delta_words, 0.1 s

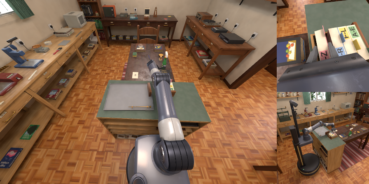R 271 660 678, 68 71 -18, -2 -22 -97, 37. Base. Head 1 51. Camera 1598, 0 78 62, 100 0 0

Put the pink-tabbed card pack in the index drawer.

R right 1 up 14 near 3 tipaway 0 B500500500 E500499
